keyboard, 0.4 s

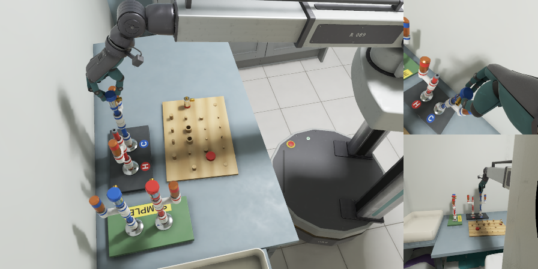R -268 686 592, 3 100 -2, -94 2 -33, 24, tips 17 28 122, 24 68 123, 6 66 122, -8 29 64, -17 31 56. Base. Camera 1803, -1 84 55, 100 2 0

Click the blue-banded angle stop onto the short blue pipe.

> f16 x15
